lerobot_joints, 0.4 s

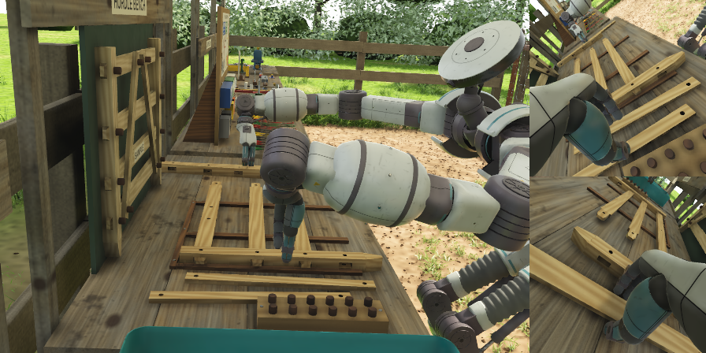R joints 124 53 -93 53 129 -87 -93, 832 -493 20, -1 0 -100, 0 100 0, 53, tips 21 21 153, 30 94 155, 5 95 155. L joints 116 64 -64 66 117 -101 -82, 747 546 136, 0 0 -100, 1 100 0, 42, tips 21 -27 153, 30 -90 154, 6 -89 154. Torso joints 281. Base. Camera 834 1540 588, -3 -96 -29, -100 2 5
{"right_j1.pos": 124.1, "right_j2.pos": 52.9, "right_j3.pos": -93.4, "right_j4.pos": 52.6, "right_j5.pos": 129.4, "right_j6.pos": -87.0, "right_j7.pos": -93.0, "right_grip.pos": 45, "right_thumb_x.pos": 21.1, "right_thumb_y.pos": 21.0, "right_thumb_z.pos": 153.3, "right_index_x.pos": 29.8, "right_index_y.pos": 94.5, "right_index_z.pos": 154.6, "right_middle_x.pos": 5.4, "right_middle_y.pos": 95.0, "right_middle_z.pos": 154.7, "left_j1.pos": 115.9, "left_j2.pos": 63.6, "left_j3.pos": -63.9, "left_j4.pos": 66.0, "left_j5.pos": 116.7, "left_j6.pos": -101.1, "left_j7.pos": -82.1, "left_grip.pos": 36, "left_thumb_x.pos": 21.3, "left_thumb_y.pos": -26.7, "left_thumb_z.pos": 153.2, "left_index_x.pos": 30.0, "left_index_y.pos": -89.6, "left_index_z.pos": 154.4, "left_middle_x.pos": 5.5, "left_middle_y.pos": -89.4, "left_middle_z.pos": 154.5, "t1.pos": 281.5, "forward.pos": 0.0, "left.pos": 0.0, "turn_left.pos": 0.0}

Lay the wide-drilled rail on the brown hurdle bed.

{"right_j1.pos": 123.7, "right_j2.pos": 52.8, "right_j3.pos": -93.3, "right_j4.pos": 52.2, "right_j5.pos": 129.8, "right_j6.pos": -87.0, "right_j7.pos": -93.4, "right_grip.pos": 34, "right_thumb_x.pos": 21.4, "right_thumb_y.pos": 27.2, "right_thumb_z.pos": 153.2, "right_index_x.pos": 29.8, "right_index_y.pos": 88.1, "right_index_z.pos": 154.2, "right_middle_x.pos": 5.4, "right_middle_y.pos": 87.6, "right_middle_z.pos": 154.0, "left_j1.pos": 115.9, "left_j2.pos": 63.5, "left_j3.pos": -63.9, "left_j4.pos": 65.9, "left_j5.pos": 116.6, "left_j6.pos": -101.1, "left_j7.pos": -82.1, "left_grip.pos": 36, "left_thumb_x.pos": 20.9, "left_thumb_y.pos": -26.8, "left_thumb_z.pos": 153.1, "left_index_x.pos": 30.0, "left_index_y.pos": -89.7, "left_index_z.pos": 154.2, "left_middle_x.pos": 5.6, "left_middle_y.pos": -89.6, "left_middle_z.pos": 154.5, "t1.pos": 281.3, "forward.pos": 0.0, "left.pos": 0.0, "turn_left.pos": 0.0}
